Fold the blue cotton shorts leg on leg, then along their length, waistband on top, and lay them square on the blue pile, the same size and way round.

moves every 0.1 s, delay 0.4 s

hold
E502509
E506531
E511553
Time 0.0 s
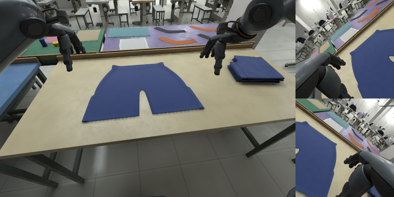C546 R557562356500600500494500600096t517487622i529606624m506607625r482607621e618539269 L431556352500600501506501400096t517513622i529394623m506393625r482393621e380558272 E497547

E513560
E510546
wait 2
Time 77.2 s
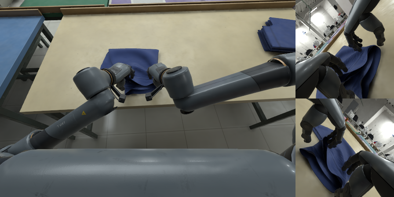C561 R505613330503599517461486591053t517512624i527581625m506582625r484582621e601545296 L472613330500598520457518411054t517488624i527418625m506418625r484418621e395602248 E500562

R499501492494500500500e508542487 L501501492494500500500e522510496
R500501492494500500500e506552483 L501501493494500500500e518507497
R501501493494500500500e503550482 L500501493494500501500e515505500
R501501494495500500500e500539484 L500501493495500501500e512504501
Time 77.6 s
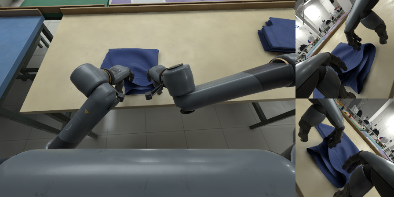C561 R505614327503600508461494592060t517508624i527585625m506585625r484585621e602545295 L472613326499599511457509410060t517492624i527415625m506415625r484415621e410612241 E500562

R500501494495500500500e498528489 L500501494495500500500e511504501
R500501493495500500500e497521491 L500500494495500500500e512504501
R500501494496500500500e497517493 L500500494495500500500e510503501
R500501494496500500500e497514494 L500501495496500500500e506501501
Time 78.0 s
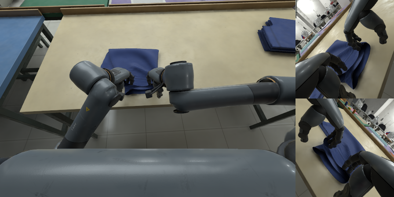C561 R505614323503600498461503592060t517508624i527585625m506585625r484585621e605565289 L472614323499600502457501410060t517492624i527415625m506415625r484415621e418616240 E500562

R500501495496500500500e497510496 L500501495496500500500
R499501496496500500500e497508497 L500501495496500500500
R500501497497500500500e498506498 L500500496497500500500
R500500497498500500500e499504498 L500500497498500501500
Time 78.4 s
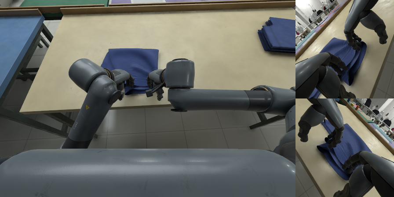C561 R505615320502600491461509592060t517508624i527585625m506585625r484585621e603575284 L472614320499600494457494410060t517492624i527415625m506415625r484415621e423617240 E500562

R500500497498500500500e499503499 L500500498498500501500
hold
hold
hold
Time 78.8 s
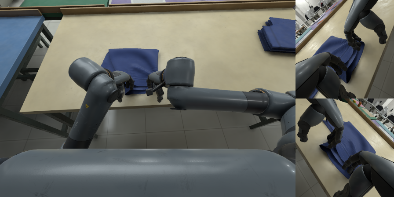C561 R506615318502599486461514591060t517508624i527585625m506585625r484585621e602579283 L472615318499599489457490410060t517492624i527415625m506415625r484415621e425618241 E500562

R500496502m500501500e498502500 L500496501500499500500
R500491504501500500500i500501500r500501500e497504501 L499492503500497500500i500499500
R499488505e497501503 L497489506500496500500
R499487507501499500500 L496487508501496500500t500501500m500499500r500499500
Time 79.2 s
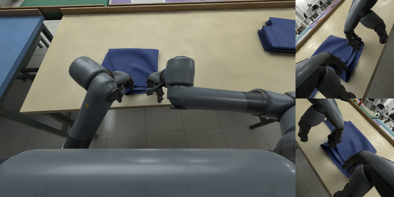C561 R505615317502599484461515591060t517508624i527585625m506585625r484585621e602580282 L472615317498599488457488410060t517492624i527415625m506415625r484415621e425618241 E500562

R499486510 L496486510501496500500
R499485512501499500500t500499500m500501500r500501500 L496485512500495500500
R498485515501499500500 L495485515500494501500
R498486518501498500500i500501500 L494486518501494501500i500499500
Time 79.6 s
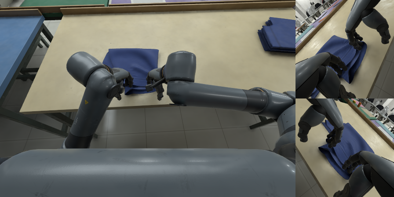C561 R505611319502599485461514591061t517508624i527585625m506585625r484585621e601581283 L471611319499599488461489409061t517492624i527415625m506415625r484415621e426618244 E500562

R498486521 L493488521501493500500
R498488523501499500500 L492489524501493500500m500499500r500499500
R497490527501499500500 L492490527501493501500e499493525
R497492530502498500500m500501500r500501500 L492493529501493501500t500501500e489489526
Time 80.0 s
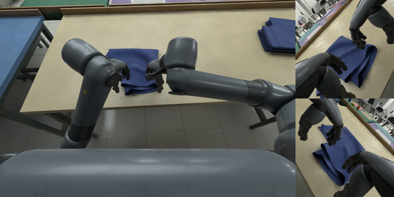C561 R505605325503599487459513590062t517507624i527585625m506586625r484586621e600578287 L469605325499599489469489406062t516492624i527414625m506414625r484414621e428617253 E500562

R497494534 L491495533501493500500e489488524
R497497535501499500500t500499500i500501500 L490497535501493500500i500499500
R497499537502499500500 L490499536501493501500
R497501539502498500500 L490502537501493501500m500499500r500499500
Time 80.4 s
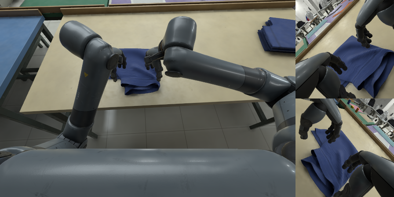C561 R503600336503599488457512589062t517507624i527586625m506586625r484586621e596575292 L466600336500599490479490403062t516492624i527414625m506413625r484413621e430614263 E500562

R497504540 L489504539501493500500
R496505540502499501500 L489505539501493500500
R496506539502499501500 L490506538502494501500
R497507538502499500500 L491507537502494501500
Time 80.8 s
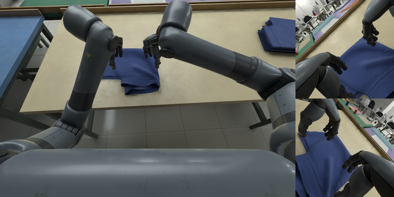C561 R502599352504599490455510589064t517507624i527587625m506587625r484587621e592573297 L462599352500600490490490401064t516493624i527413625m506413625r484413621e427609273 E500562

R497507535 L492508534501495500500
R497508532501499500500e484494510 L493508531501496500500
R497508527 L494507526501496500500
R498505521 L495506521501497500500
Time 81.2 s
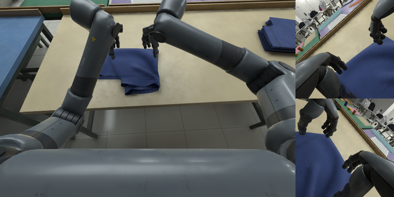C561 R500601370503600492453509588064t517507624i527587625m506587625r484587621e585571302 L457601369501600491500491400064t516493624i527413625m506413625r484412621e428604281 E500562

R499503511 L497504511
R500501503501500500500
hold
hold
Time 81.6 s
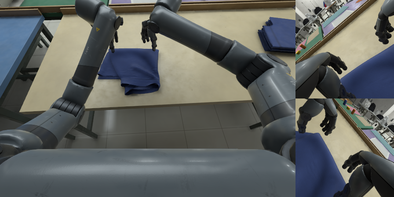C561 R499604383504600492452509587064t517507624i527587625m506587625r484587621e577569306 L454604382501600491507491401064t516493624i527413625m506413625r484412621e429600288 E500562

R500500500 L500500500e496499500
Le482493502
Le468485503
L500499500e463480504
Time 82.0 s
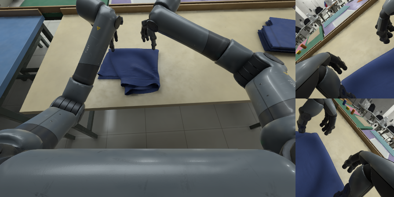C561 R499605386504600493452508587064t517507624i527587625m506587625r484587621e575569307 L453605384501600492507492401064t516493624i527413625m506413625r484412621e429599289 E500562

Le463476504
Le465473504
L500500500500500500500e468469504
Le472467504
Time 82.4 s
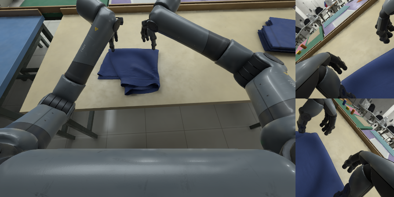C561 R499605386504600493452508587064t517507624i527587625m506587625r484587621e575569307 L453605384501600492507492401064t516493624i527413625m506413625r484412621e421596289 E500562

Le475465503
Le479464504
Le482462504
L500500500e486462504
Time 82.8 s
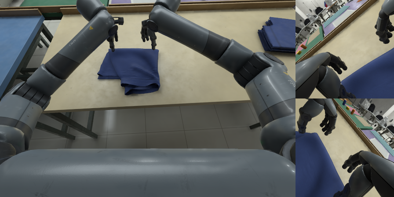C561 R499605385504600493452508587064t517507624i527587625m506587625r484587621e575569307 L453605384501600492507492401064t516493624i527413625m506413625r484412621e406583291 E500562

Le489462503
L500500499e493471502
Le497488500
hold
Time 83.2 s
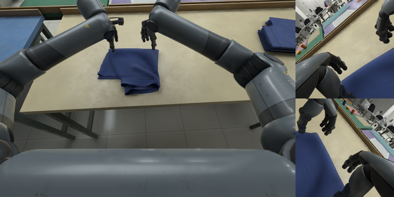C561 R499605385504600493452508587064t517507624i527587625m506587625r484587621e575569307 L453605384501600492507492401064t516493624i527413625m506413625r484412621e397568293 E500562

hold
hold
R500503501t500498500i500501500m500501500r500501500 L499502502
R500506503i500502500m500502500r500502500 L499505504
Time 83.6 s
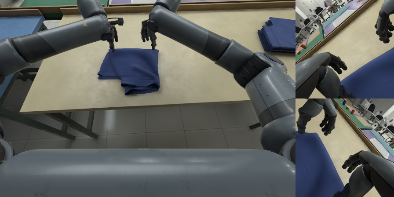C561 R499605386504600493452508587064t517507624i527587625m506587625r484587621e575569307 L453605384501600492507492401064t516493624i527413625m506413625r484412621e393556294 E500562

R499509504t500498500 L500509505
R499512504t500498500i500502500m500502500r500502500 L500511505
R500514503m500502500 L500513504
R500515503t500498500i500502500m500502500r500502500 L500515503
R499516502 L500516502
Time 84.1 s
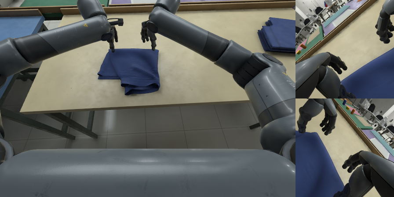C561 R499606386504600493452508587066t517505624i527588625m506588625r484588621e575569307 L453606385501600492507492401064t516493624i527413625m506413625r484412621e394557295 E500562

R499516501 L500516501
R500514500 L500514500
R500511499 L500511500
R500506499
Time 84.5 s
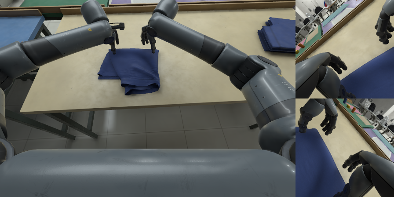C561 R499612388504600493452508587070t517504624i527590625m506590625r484590621e573571307 L453612387501600492507492401064t516493624i527413625m506413625r484412621e396559295 E500562

hold
hold
hold
L500500500
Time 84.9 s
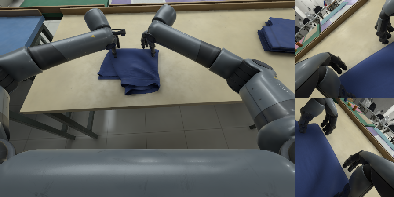C561 R498618388504600493452508587071t517503624i528591625m506591625r483591621e572574306 L453618387501600492507492401064t516493624i527413625m506413625r484412621e396562295 E500562

R500501500 L500501500
R500502500 L500502499
R500503500 L500503499
R500503500 L500503500
R500503499 L500503500
R500503499 L500504500
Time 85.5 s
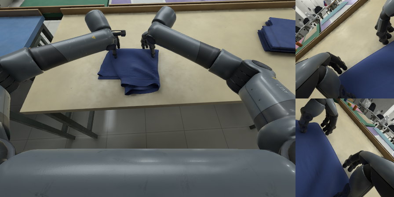C561 R498619388504600493452508587071t517503624i528591625m506591625r483591621e572574306 L453619387501600492507492401064t516493624i527413625m506413625r484412621e397563295 E500562

R500503500 L500504500
R500503500 L500503500t501501500
R500503500 L500503500
R500504500 L500503500
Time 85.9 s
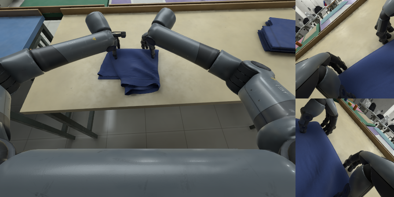C561 R498620388504600493452508587071t517503624i528591625m506591625r483591621e572575306 L453620387501600492507492401064t516493624i527413625m506413625r484412621e397563295 E500562

L500504500
Rt501499499
R501504500
L500504499
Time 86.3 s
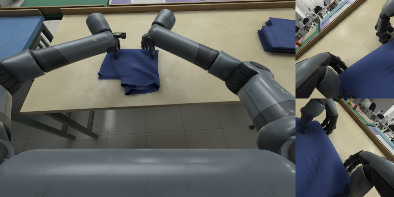C561 R498621388504600493452508587071t517503624i528591625m506591624r483591621e572575306 L453621387501600493507492401065t517494624i527413625m506413624r484412621e397564295 E500562

Rm500501500
R500504500
Rt500500501m500501501 Lt501501500
hold
hold
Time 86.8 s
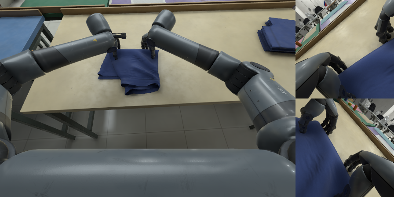C561 R498622388503600494452507587072t517502623i528591625m506590624r483591621e572575306 L453621388501600493507493400065t517494624i527413625m506412624r484412621e397564295 E500562

Rm500502501 L500504500
hold
hold
Rm500502500
Rt501500500
Rm500503500
Lm500499501
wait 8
Rt500501500i500499500m500499501r500498500 Lt501498500i500502500m500502500r500502500
R501504499t500502500m500499500r500495500 L500505499t500495500i500503500m500501500r501506500
Rt500510500i500495500m500497500 L500505498t501488500i500507500m500504500
R501504498t501520499i499490500m500493499r500496500 Lt501478498i499511499m500507499r500505500
R501504498t502532496i499483499m500489499r500497500 L500505498t502467494i499517498m500512498r500504500
R501504499500500500500t503533494i499481498m500488499r500495500 L500504498t503468492i499517497m500512498r501506500
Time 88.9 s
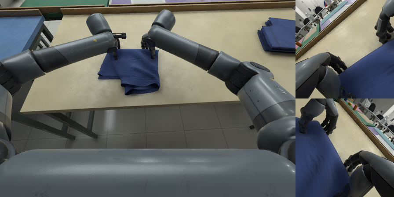C561 R498622388504600494452507587071t517503624i528591625m506591624r483591621e572575306 L453621388501600493507493400065t517494624i527413625m506413625r484413621e397564295 E500562

R501505499t502527494i499483498m500487499r501491500 L499505499t502479495i499512498m500511499r501509500
Rt501513497i499489498m500488499r501487500 L499505499t501493499i499507499m500508500r501511500
R501503499t500502500i500494499m500492500r501489500 L499504498t500500502i500504501r501509500
R501503499t500496502i500499500m500498501r501494500 Lt500504502i500501501m500501501r500504500
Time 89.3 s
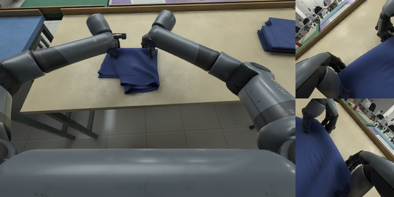C561 R498622387504600493452508587049t517517623i527581625m506584624r484585621e572576306 L453621387501600493507493400040t517479623i526425624m506420624r484419621e397564295 E500562

R501504498t499489503i500502501m500501501r500499500 L499505498t499510503i500499501m500499501r500499500
Rt499483504i501506501m500504501r500503500 L499505497t499514503i500496500m500498501r500496500
R502504498t499485503i500503501m500501501r500501500 L499505496t499511503i500498501m500500501r500499500
R502504497t499486503 Lt500509502
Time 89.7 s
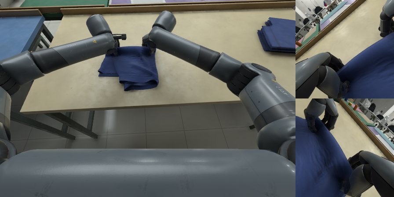C561 R499622387504600494452507587015t518538620i525568623m506570623r485573621e573576305 L453621386501600493507493400016t518464620i525432623m506430623r485430621e396564295 E500562

R502505497t499494502i500499500m500498500r500498500 L500505497t500504501i500501500m500502500r500503500
R502505498t500500501m500499500r501494500 L500506497t500499500i500503499r501506500
R502505498t501511498i499493499m500497499 L500505497t501488498i499509498m500504499
R502505497t502522494i499487497m500494498r500495500 L500505497t502478493i499514496m500507497
